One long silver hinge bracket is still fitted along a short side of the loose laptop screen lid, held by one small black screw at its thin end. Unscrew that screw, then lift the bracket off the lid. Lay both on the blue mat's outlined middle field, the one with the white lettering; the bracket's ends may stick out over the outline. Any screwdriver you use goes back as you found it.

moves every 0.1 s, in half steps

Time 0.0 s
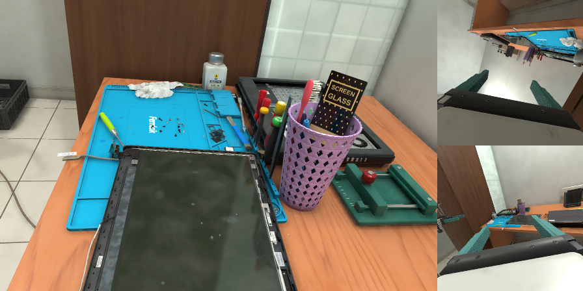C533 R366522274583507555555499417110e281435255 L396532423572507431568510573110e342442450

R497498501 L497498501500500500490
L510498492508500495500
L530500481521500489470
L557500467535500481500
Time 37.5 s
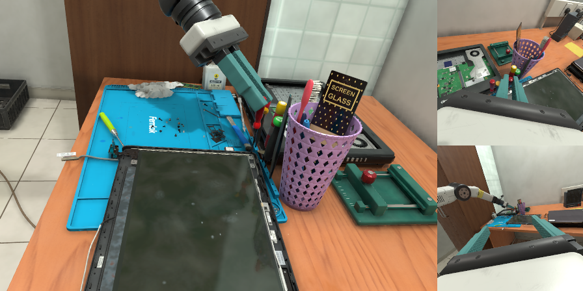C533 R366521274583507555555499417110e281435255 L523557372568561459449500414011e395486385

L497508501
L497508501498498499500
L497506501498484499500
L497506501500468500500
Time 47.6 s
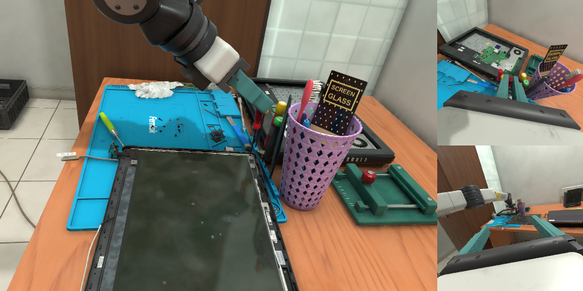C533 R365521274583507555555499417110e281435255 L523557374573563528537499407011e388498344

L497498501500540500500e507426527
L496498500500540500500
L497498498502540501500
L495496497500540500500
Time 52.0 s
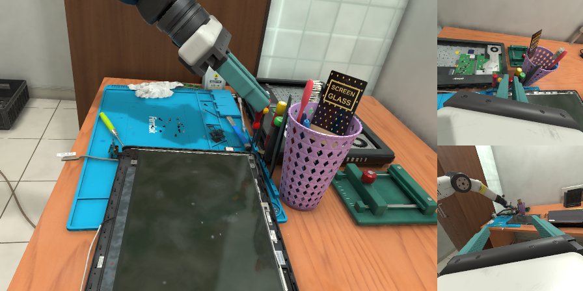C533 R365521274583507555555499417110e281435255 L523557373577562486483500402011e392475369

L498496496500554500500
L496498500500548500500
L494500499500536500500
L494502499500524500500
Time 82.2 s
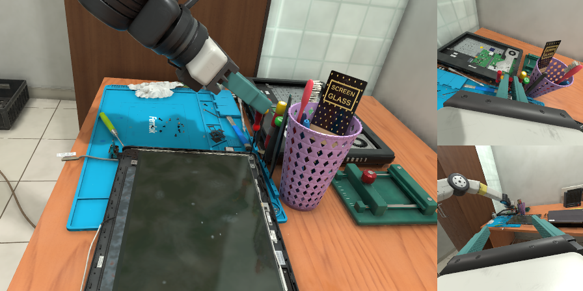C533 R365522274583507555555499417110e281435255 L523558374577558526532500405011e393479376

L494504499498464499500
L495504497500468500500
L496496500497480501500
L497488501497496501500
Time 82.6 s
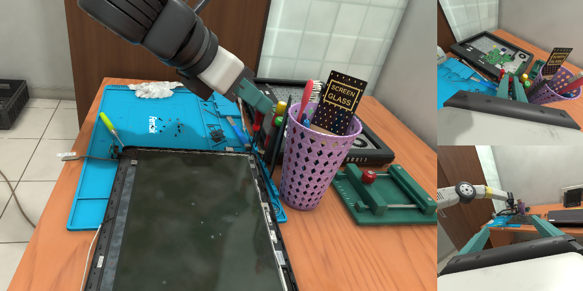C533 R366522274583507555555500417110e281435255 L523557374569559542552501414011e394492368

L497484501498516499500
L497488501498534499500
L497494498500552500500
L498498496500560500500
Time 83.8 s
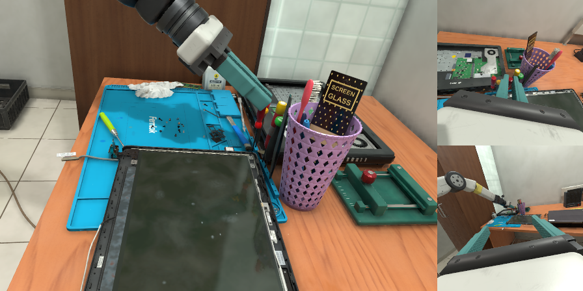C533 R366522274583507555555500417110e281435255 L524556372579559482477500403011e392473384

L492500502500546500500e510546534
L493500500498536499500e511548525
L496498500498524499500e507544516
L497496498500514500500
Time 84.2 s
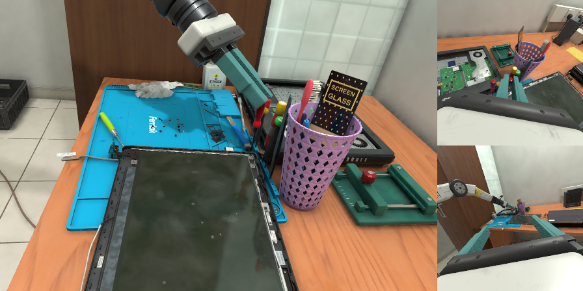C533 R365521274583507555555499417110e281435255 L523556372571559461452500412011e394482390

L496498500500508500500
hold
hold
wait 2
Le500502507
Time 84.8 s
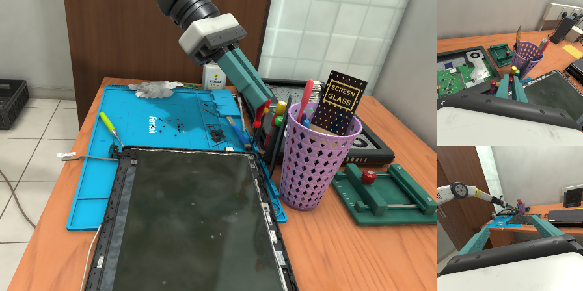C533 R366522274583507555555499417110e281435255 L523556372569559458449500414011e394484391

Le500502516
Le499502525
Le498504534
L497502501
L498508503499498497500e499516521
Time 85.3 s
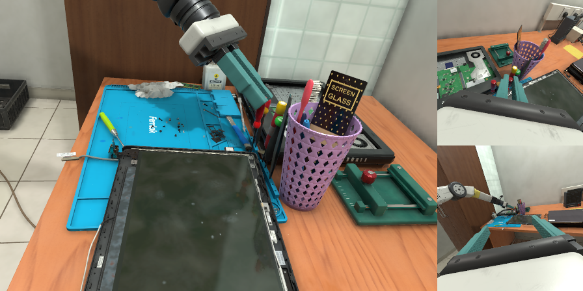C533 R365521275583507555555499417110e281435255 L523557373569559458449500414011e394484395

L495514497499490497500
L497504501501476498500
L495506501500468500500
L496506502499466502500
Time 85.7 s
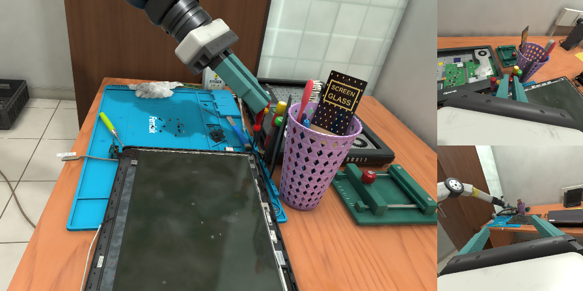C533 R365521274583507555555499417110e281435255 L523558373577557472466501406011e393479396

L495506501499464502500
L495506501499464502500
L495506501499464502500
L495506501499464502500
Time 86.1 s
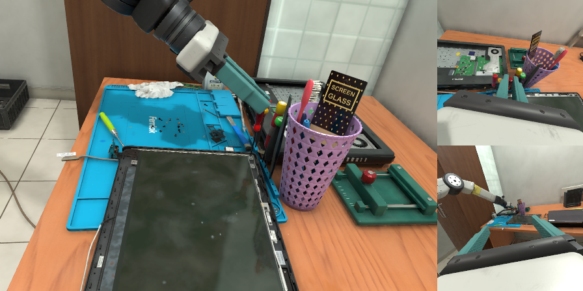C533 R365521274583507555555499417110e281435255 L524558373581558494492501400011e392474390

L495506501499464502500
L492506502498464499500
L492504502498464499500
L495504501499464502500
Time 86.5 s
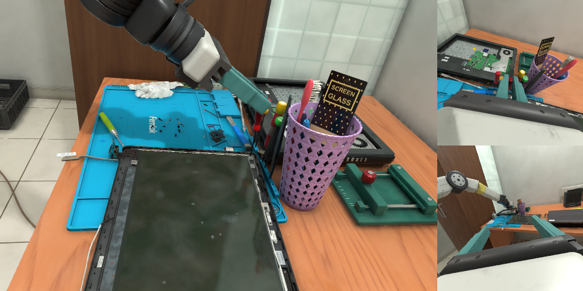C533 R365522274583507555555499417110e281435255 L523558373580558516519500402011e392475377

L495506501499464502500
L493504503497466501500
L495504501497466501500
L496504500500464500500
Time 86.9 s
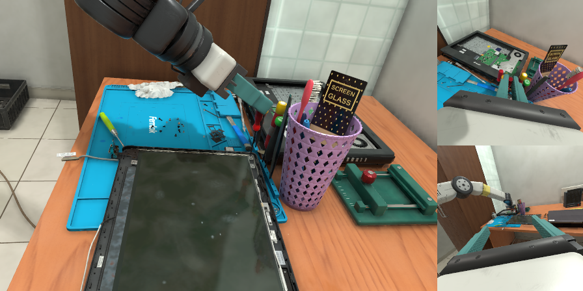C533 R365521274583507555555499417110e281435255 L523558374573558536544500410011e394483371

L494500499500474500500
L496490500497488501500
L497486501497508501500
L499486502498528499500
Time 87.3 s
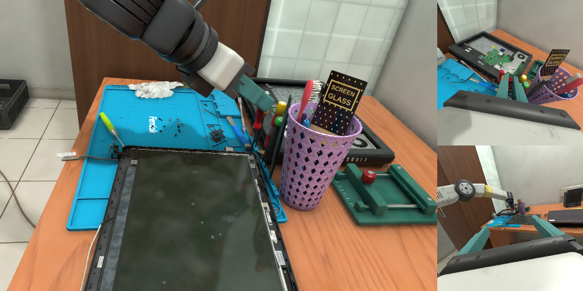C533 R366522274583507555555500417110e281435255 L524556374572558538547500412011e394489368

L498492499500546500500
L497496498500558500500
L498498496500566500500
L498498496499568502500
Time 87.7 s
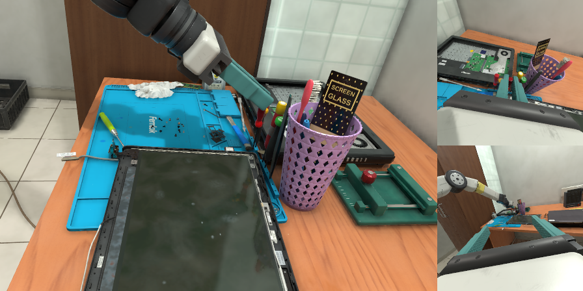C533 R365521274583507555555499417110e281435255 L524556373581558504505501400011e392473379

L494498499497568501500e500502577
L493498500498566499500e503524568
L494498499500556500500e507540542
L495498497500544500500e510548522
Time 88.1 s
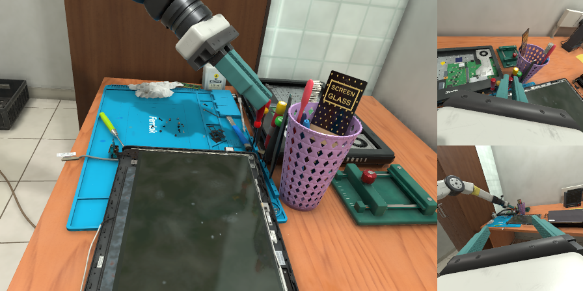C533 R366521274583507555555499417110e281435255 L523556372575559469461500408011e393476392

L496498500498532499500
L496496502498520499500
L497496498500510500500
L497496498501504498500
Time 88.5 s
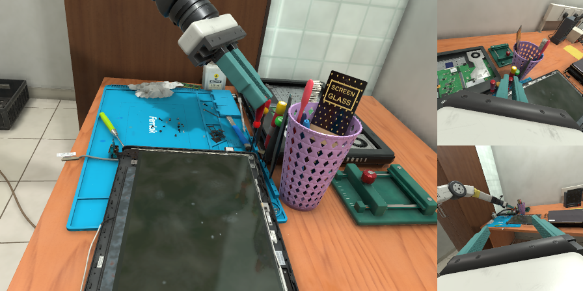C533 R366522274583507555555499417110e281435255 L523556372570559459449500414011e394483395

L497496498
L497496501500500500500
hold
hold
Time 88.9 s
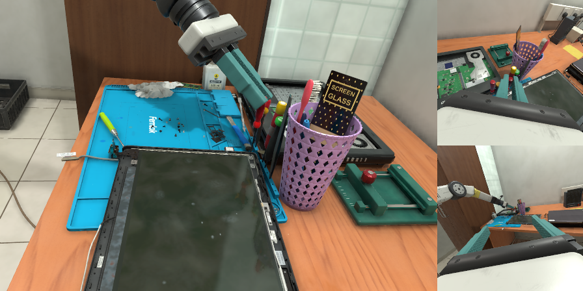C533 R366522274583507555555499417110e281435255 L523556372570559459449500414011e394483395

L497498501
L497506501
L496514502498498499500
L496510500499484497500
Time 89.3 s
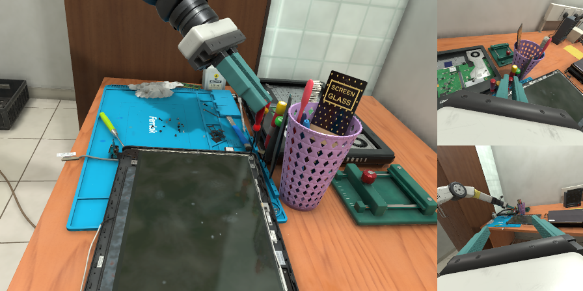C533 R365521274583507555555499417110e281435255 L523558373571558460451499413011e394484395

L496504500501472498500
L495504501500466500500
L496504502499464502500
L495504501499464502500
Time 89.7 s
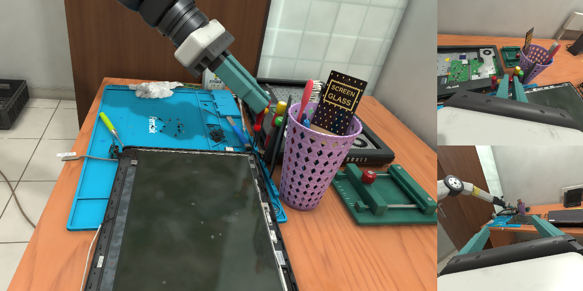C533 R365521274583507555555499417110e281435255 L524558373579558480475501403011e392476394

L495506501499464502500
L493506500499464502500e503508495
L493504500499466502500
L492504502497466501500
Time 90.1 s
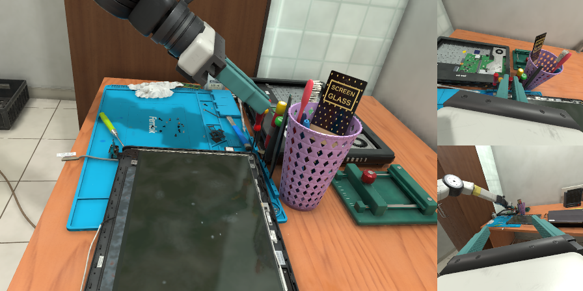C533 R366522274583507555555499417110e281435255 L524558373582558502502500400011e393476392

L493504500497464501500
L496504500499464502500
L496504500499464502500
L493504500500464500500
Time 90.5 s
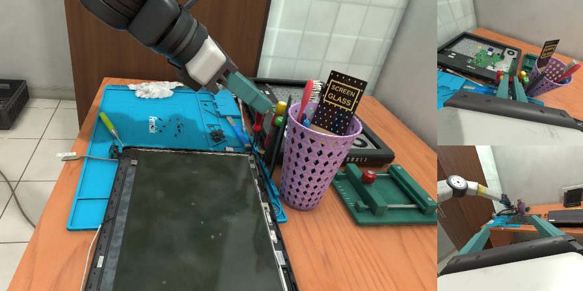C533 R365522274583507555555499417110e281435255 L523558374578558524529500404011e394479383

L493504500498464499500
L493504500498464499500
L495502501497466501500
L495496501497480501500
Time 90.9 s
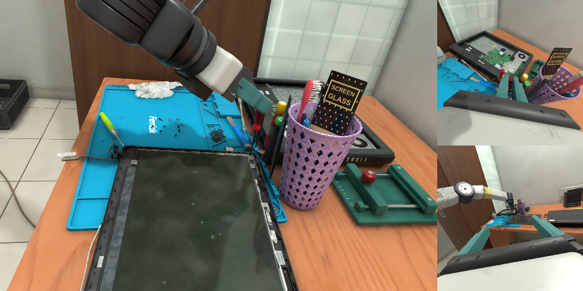C533 R366522274583507555555500417110e281435255 L523558374570558542552500415011e395491372

L497488498500496500500
L498484499500516500500
L499488497500534500500
L499494502500552500500
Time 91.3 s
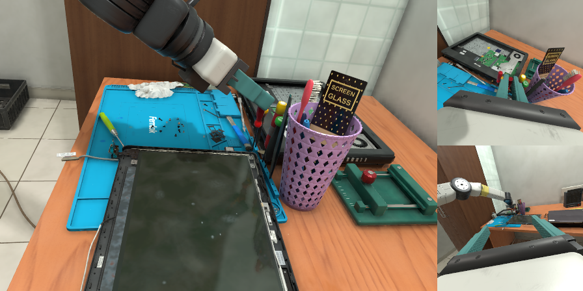C533 R365521274583507555555499417110e281435255 L524556373576558530537500407011e394484376

L497498498500564500500
L494500499497570501500
L492502498497566501500
L494500499498550499500e497492505
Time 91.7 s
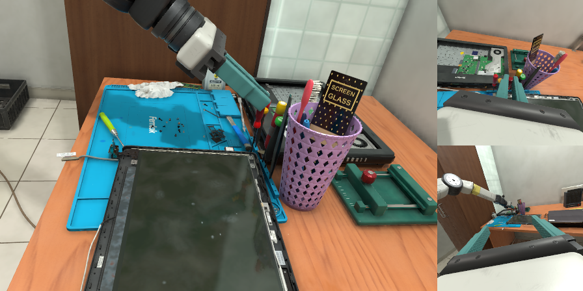C533 R365521274583507555555499417110e281435255 L523557373581558492490500400011e392474392

L498496496500534500500e501496463
L496490495501524498500e502502471
L495494501501522498500e504510493
L497496501500522500500e505520503
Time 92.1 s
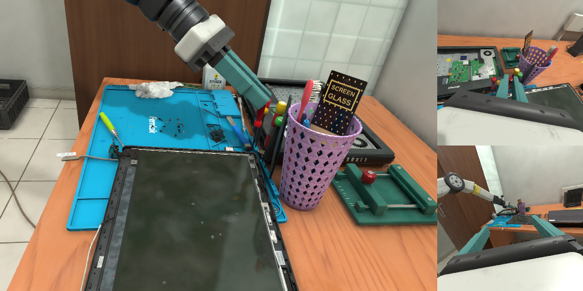C533 R366521275583507555555499417110e281435255 L523556373578558476471500404011e392474389

L496498500500524500500e506528509
L496498500500528500500
L496498500498528499500
L496498500500522500500
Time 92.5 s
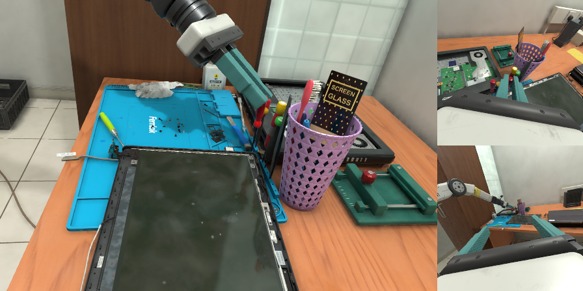C533 R366521274583507555555499417110e281435255 L523556373572558462453500412011e393480392

L496498500500514500500
hold
hold
hold
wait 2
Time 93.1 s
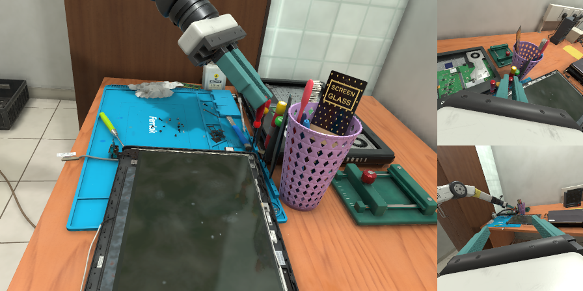C533 R366521274583507555555499417110e281435255 L523556372570558458449500414011e394483393

L497496501
hold
L497496501
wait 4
Le501506514
hold
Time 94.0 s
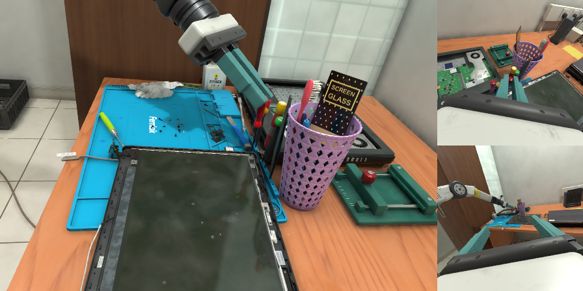C533 R366522274583507555555499417110e281435255 L523556372570558458449500414011e394483394

L495496504e499508521
L496502500e500512519
L496510502
L496514500499496497500
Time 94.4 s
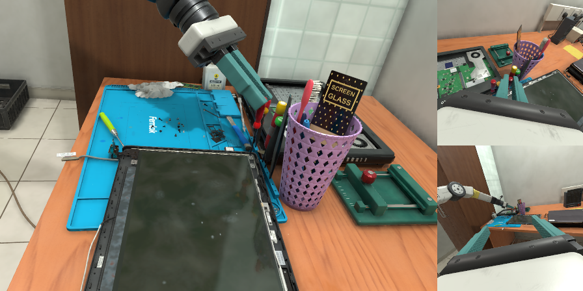C533 R366521274583507555555499417110e281435255 L523557373570558459449500414011e393484398

L497506501499480497500
L497504501500468500500
L496504500500466500500
L496504500499466502500
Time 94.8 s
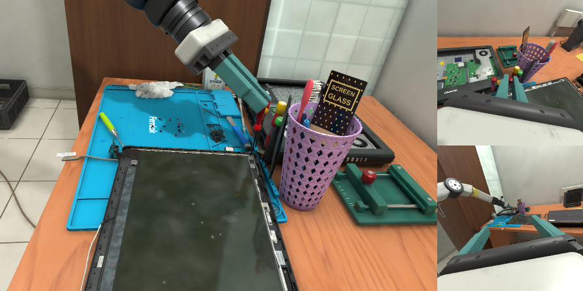C533 R365522274583507555555499417110e281435255 L524558373578557473467501406011e392478398

L493504500499464502500
L493504500499464502500
L492504502497464501500
L493504500499464502500
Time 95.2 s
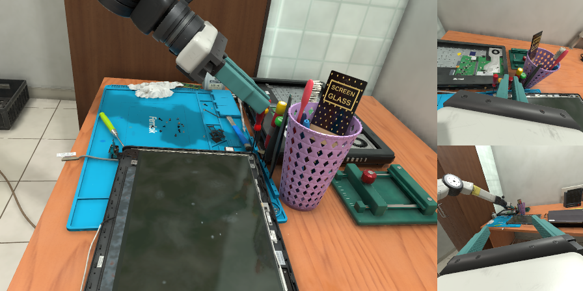C533 R366522274583507555555499417110e281435255 L524558373582557495494500400011e392475392

L493504500499464502500
L492504498500464500500
L493504500500464500500
L495504501499464502500
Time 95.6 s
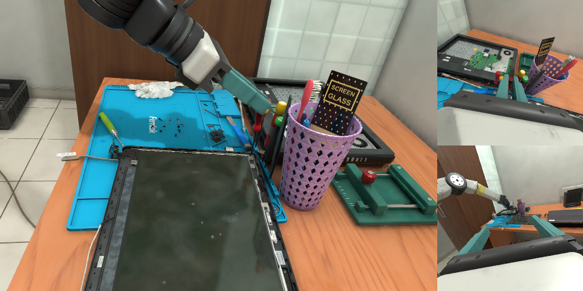C533 R365522274583507555555499417110e281435255 L523558373580557517521501402011e393477381

L493504503497464501500
L495504501497464501500
L497502501499464502500
L494500499500470500500
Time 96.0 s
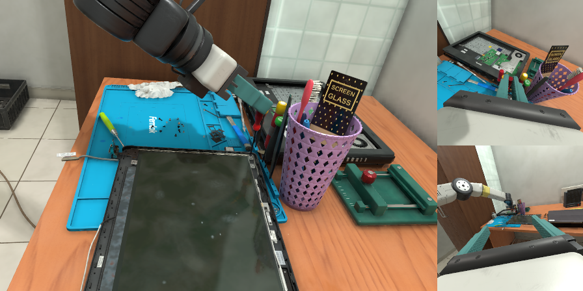C533 R365521274583507555555499417110e281435255 L523558374572558538546501411011e394488372

L493492500498484499500
L496486500498502499500
L500484500500522500500
L498490499500540500500
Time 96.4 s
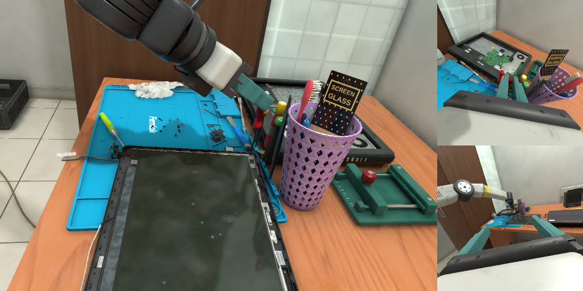C533 R365521274583507555555499417110e281435255 L523556374573557538546500411011e394486372

L498496499500556500500
L497498498498566499500
L497500498497568501500e493472580
L495500497499568502500
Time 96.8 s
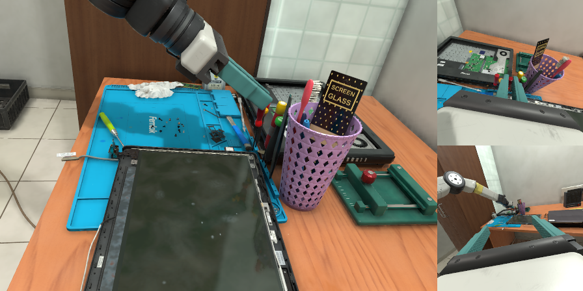C533 R365521274583507555555499417110e281435255 L524556373582557502503500400011e392473387

L495498497500566500500
L494496499498560499500
L494498499498550499500
L497498498500536500500
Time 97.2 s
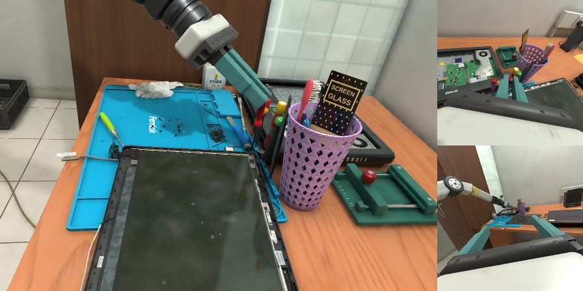C533 R366521274583507555555499417110e281435255 L523556373575558467460500408011e393478396

L498496499500524500500
L497496498500514500500
hold
hold
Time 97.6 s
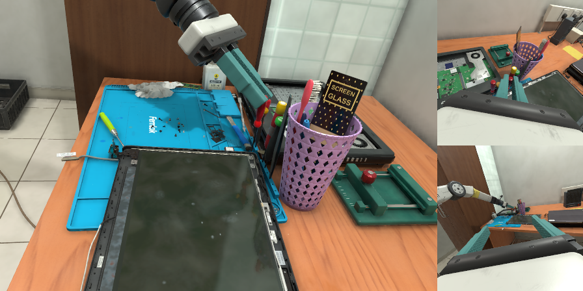C533 R366522274583507555555499417110e281435255 L523556373570558458449500414011e393483397

L496506500
L496516500501498498500
L496512502499486497500
L496504502498472499500
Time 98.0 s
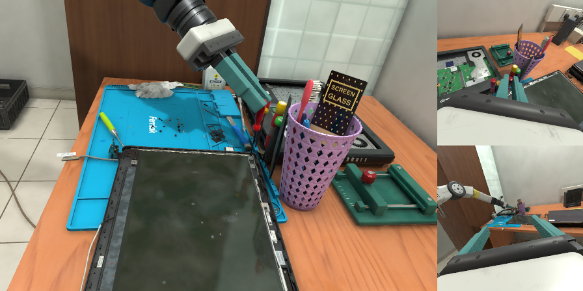C533 R365521274583507555555499417110e281435255 L523558373573557461453500412011e393482397

L495504501500464500500
L495504501500464500500
L495504501499464502500
L493504503499464502500
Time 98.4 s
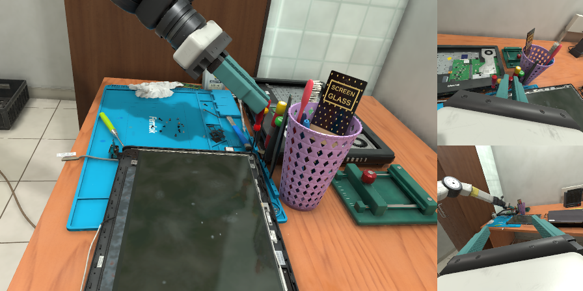C533 R365521274583507555555499417110e281435255 L523558373580557483478501402011e392476398

L495504501499464502500
L495504501499464502500
L493504500499464502500
L493504503497464501500
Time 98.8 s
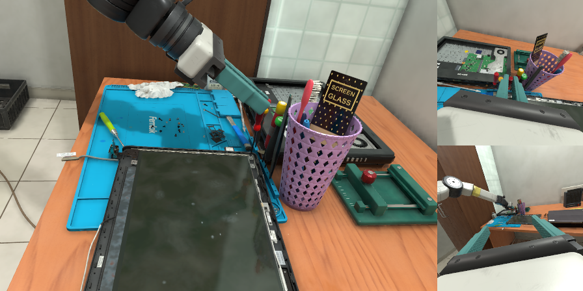C533 R366522274583507555555499417110e281435255 L523558373582557505505501400011e393477394

L495504501499464502500
L495504501499464502500
L494504499500464500500
L496504500500464500500
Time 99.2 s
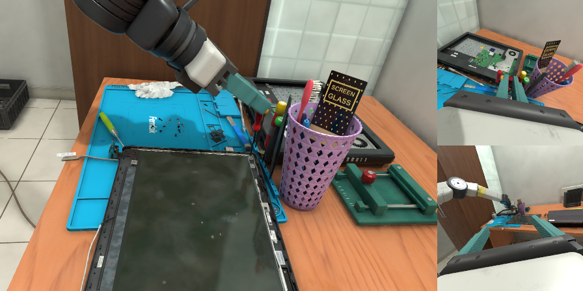C533 R365521274583507555555499417110e281435255 L523558374578557527532501405011e394482383

L496502502497464501500
L495502501497466501500
L493494500498478499500
L496486500498494499500
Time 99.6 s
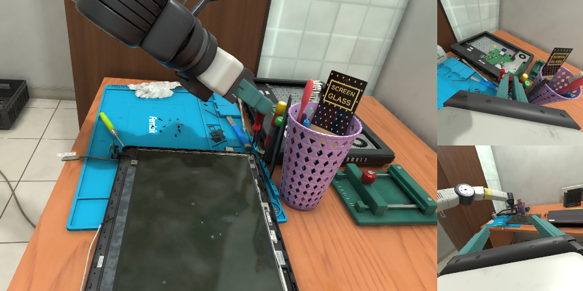C533 R366522274583507555555500417110e281435255 L523558374570557543553500415011e395493372

L499484502500516500500
L499490502500536500500
L498494499500552500500
L495498497500564500500
